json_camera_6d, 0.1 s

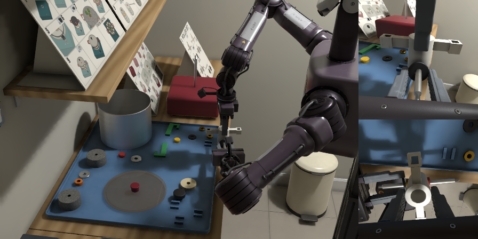R 165 33 1615, 0 85 52, -3 -52 85, 41. L 165 97 1612, -5 -36 93, 100 -1 5, 32. Base. Camera 1008, 1 -85 -52
{"right": {"position": [0.165, 0.033, 1.615], "rotation": [-1.000, 0.012, -0.025, -0.028, -0.522, 0.852], "gripper": 0.041}, "left": {"position": [0.165, 0.097, 1.612], "rotation": [0.005, -0.932, -0.363, 0.999, -0.013, 0.046], "gripper": 0.032}, "base": [0.000, 0.000, 0.000]}

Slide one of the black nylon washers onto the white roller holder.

{"right": {"position": [0.165, 0.033, 1.615], "rotation": [-1.000, 0.013, -0.025, -0.028, -0.521, 0.853], "gripper": 0.031}, "left": {"position": [0.165, 0.096, 1.612], "rotation": [0.004, -0.931, -0.364, 0.999, -0.013, 0.046], "gripper": 0.044}, "base": [0.000, 0.000, 0.000]}
